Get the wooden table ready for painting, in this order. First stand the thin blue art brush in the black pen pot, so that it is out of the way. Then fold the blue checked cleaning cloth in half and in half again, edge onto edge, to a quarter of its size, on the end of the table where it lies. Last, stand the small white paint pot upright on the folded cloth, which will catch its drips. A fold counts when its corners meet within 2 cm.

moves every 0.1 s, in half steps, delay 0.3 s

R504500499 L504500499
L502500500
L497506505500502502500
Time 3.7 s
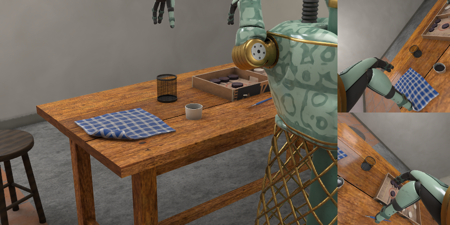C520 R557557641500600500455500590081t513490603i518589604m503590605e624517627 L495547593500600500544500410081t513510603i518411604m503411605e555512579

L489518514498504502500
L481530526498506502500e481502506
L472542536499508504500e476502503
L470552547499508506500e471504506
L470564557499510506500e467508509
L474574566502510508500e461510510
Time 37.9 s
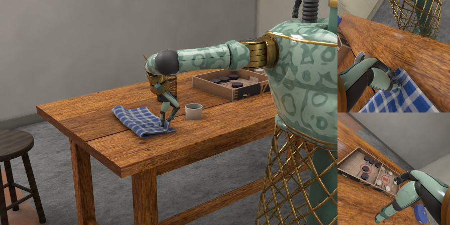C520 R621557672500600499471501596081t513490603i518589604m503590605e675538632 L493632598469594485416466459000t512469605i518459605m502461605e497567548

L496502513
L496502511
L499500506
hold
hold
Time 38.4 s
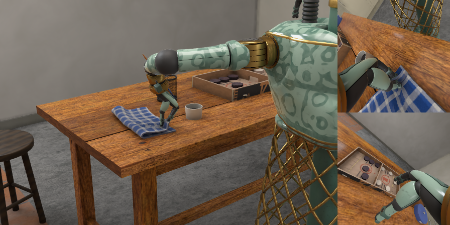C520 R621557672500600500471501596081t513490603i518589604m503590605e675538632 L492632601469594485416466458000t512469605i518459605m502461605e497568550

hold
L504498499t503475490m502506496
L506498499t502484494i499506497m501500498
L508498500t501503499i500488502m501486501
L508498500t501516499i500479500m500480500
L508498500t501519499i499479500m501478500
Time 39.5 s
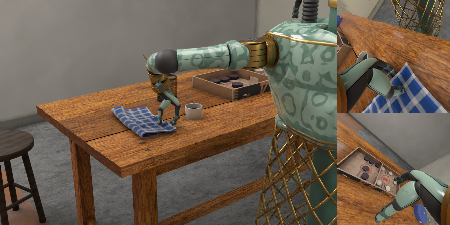C520 R621557672500600500471501596081t513490603i518589604m503590605e675538632 L494632602469594485416466458037t513486604i518436606m503436605e497567551

L508462509504480497500
L503460516507472496500
L491470528510468498500e501502506
L481486536510466498500
L475496538507466496500
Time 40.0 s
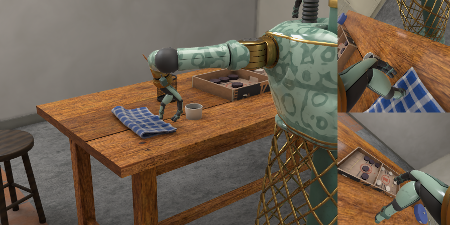C520 R621557672500600500471501596081t513490603i518589604m503590605e675538632 L496625603472595484420468449039t513487605i517435605m503435605e497565548

L473498538509464496500
L473498538510464498500
L473498538510466498500
L475500538510466498500
L475502538510466498500
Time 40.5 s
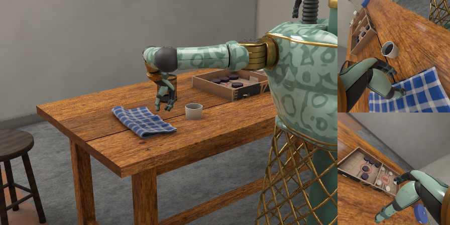C520 R621557672500600499471501596081t513490603i518589604m503590605e675539632 L490623613481597484441475423039t513487605i517435605m503435605e497566553

L474502536510466498500
L474502536510464498500
L476502535510464498500
L476502533509466496500e505512526
L476504533510466498500
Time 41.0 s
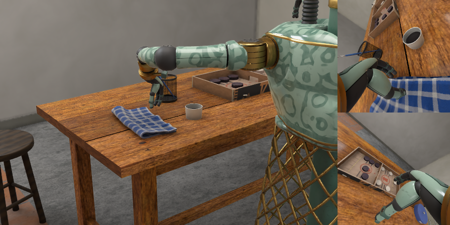C520 R621557672500600500471500596081t513490603i518589604m503590605e675539632 L482623624488598487469484406039t513487605i517435605m503435605e497567559

L476506533510466498500
L478504533510466498500
L478504533510464498500
L478504531508464498500
L478504531508466498500
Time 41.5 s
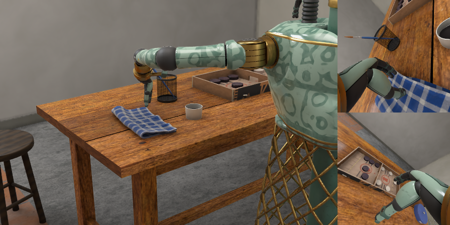C520 R621557672500600500471500596081t513490603i518589604m503590605e675539632 L475624634495600493501493400039t513487605i517435605m503435605e498569566

L480504531510468498500
L481504528510470498500
L487502519506478499500
L494502509504486499500
L498500502
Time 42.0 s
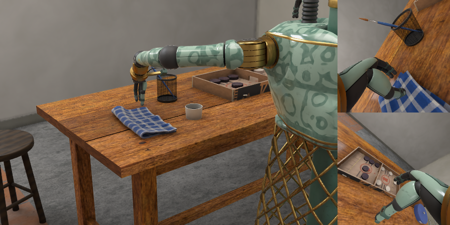C520 R621557672500600500471501596081t513490603i518589604m503590605e675539632 L469626644499600499532500405039t513487605i517435605m503435605e500570575

hold
L504498497
hold
hold
hold
hold
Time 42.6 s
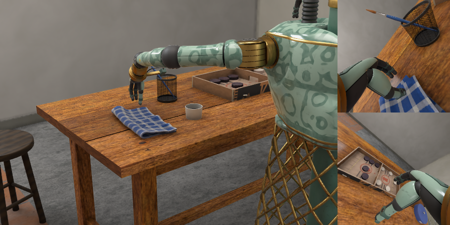C520 R621557672500600499471501596081t513490603i518589604m503590605e675539632 L467626646499600502541502409039t513487605i517435605m503435605e501570577

L505498497
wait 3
L503510495
L502520498
L502524498500502500500
L504524497
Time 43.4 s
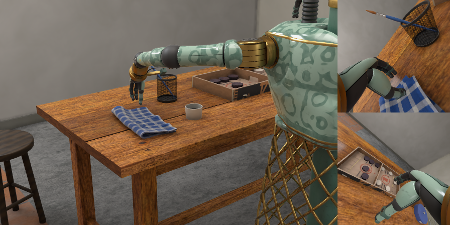C520 R621557672500600500471501596081t513490603i518589604m503590605e675539632 L467627646499600502541502409039t513487605i517435605m503435605e501571576

L504524497
L504518497
L504508497
hold
hold
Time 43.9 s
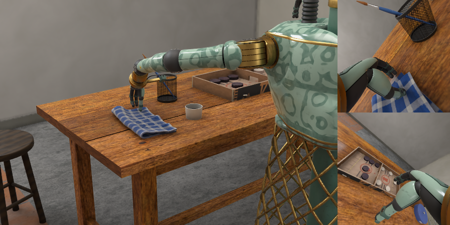C520 R621557672500600499471501596081t513490603i518589604m503590605e675539632 L467634646500600502540502408039t513487605i517435605m503435605e503574579

L505500495t500495500i500504500m500504500
L507500493t500494500i500505500m500505500
L506498491t500494500m500505500
L504498491t500495500i500504500m500505500
L505498493t500495500i500504500m500505500
L507498493t500495500i500504500m500505500
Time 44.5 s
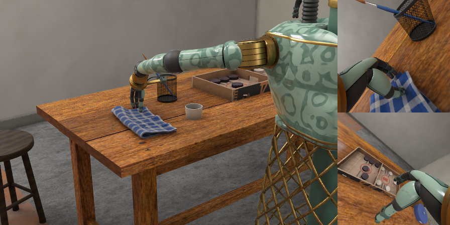C520 R621557672500600499471501596081t513490603i518589604m503590605e675539632 L467634646499600502540502408032t513483605i517438605m503439605e502574578

L506498491t500495500i500504500m500505500
L504500491t500495500i500504500m500505500
L505500493t500495500i500504500m500505500
L505500493t500495500i500504500m500505500
L507498493t500494500i501504500m500505500
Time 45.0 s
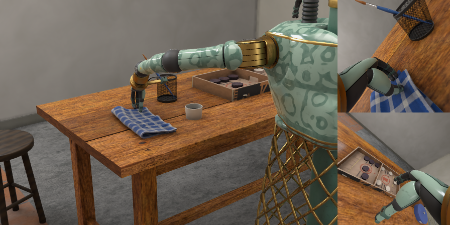C520 R621557672500600499471501596081t513490603i518589604m503590605e675539632 L468634644499600502540502408019t513476605i517444605m503446605e501573576

L507498493t500494500i501505500m500505500e499508496
L505498493t500494499i500505500m500505500
L504500491t500493500i500505500m500506500
Li500505500m500506500
Lt500493500i500506500m500506500
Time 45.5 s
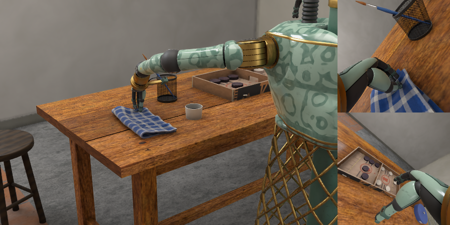C520 R621557672500600500471501596081t513490603i518589604m503590605e675539632 L468634643499600502540502408005t513469605i518450605m503453606e501574573

Lt500491498i500507499m500507498
L504498497t500495498i500508498
L502488498t500487497i499506498
L496478499t501479493i498511496m501507496
L482480502t502471489i498515493m502509495
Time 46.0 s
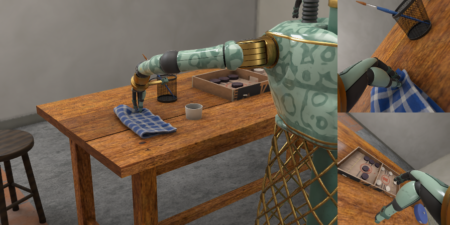C520 R621557672500600500471501596081t513490603i518589604m503590605e675539632 L469634642499600502540502408000t513468606i518455606m502457607e500573573

L472490503t502471488i498517493
L482506502
L495514497t502471488m499510494
L501510496m498510494
hold
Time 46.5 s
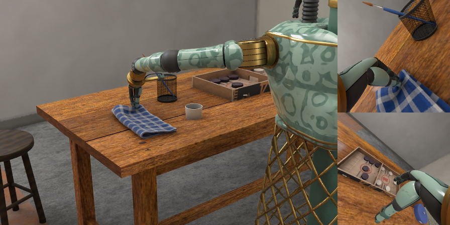C520 R621557672500600500471500596081t513490603i518589604m503590605e675539632 L464631643500600502540502408000t514466606i516455606m506458607e502574577

hold
hold
L504498499t500471488
L502498502t499483494i499507497m497502497
L502498502t497505499i500491500m497488499
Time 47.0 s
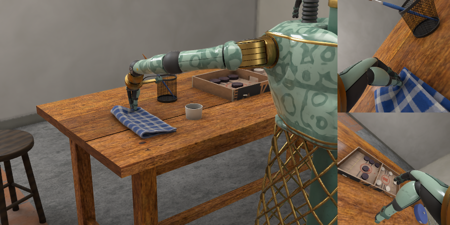C520 R621557672500600500471500596081t513490603i518589604m503590605e675539632 L463632643500600502540502408000t516467606i518455606m507458607e502575577

L502496502t497519499i500480499m499478499
L502496502t497523498i500478499m499476499
L502496502t499520498
Lt500509499i500494500m499493500
L502494500t500503500i500499500
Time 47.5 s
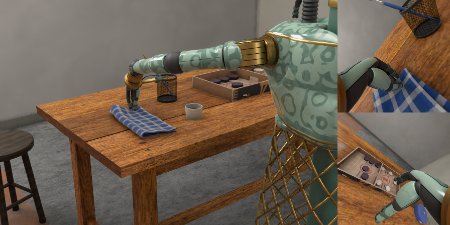C520 R621557672500600499471501596081t513490603i518589604m503590605e675539632 L463632644500600502540502408028t513480606i518439606m504439606e503575580

L502488500497500505500
L502480500494498509500
L502472500491494514500
L500470500485492519500
L498480498482492524500
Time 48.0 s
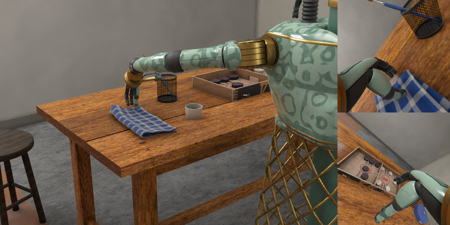C520 R621557672500600500471501596081t513490603i518589604m503590605e675539632 L462630645496600499540501408044t513489605i518432606m503432606e504573581

L496492499481492528500
L494498501481492526500
L494500501484492523500
L496500499489494518500
L499500496492496512500
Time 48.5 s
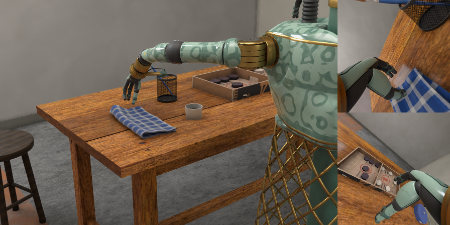C520 R621557672500600500471501596081t513490603i518589604m503590605e675539632 L460626646475595482548496412044t513489605i518433606m503432606e505568585

hold
L503500495
hold
hold
hold
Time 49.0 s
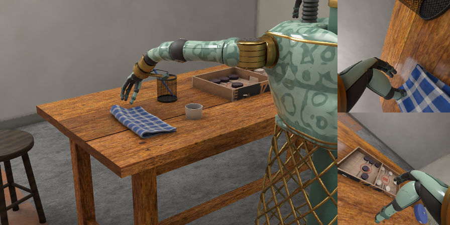C520 R621557672500600500471501596081t513490603i518589604m503590605e675539632 L458626646467591475551495414044t513489605i518433606m503432606e508568589

hold
hold
L505500493
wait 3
L503510495
L503522495
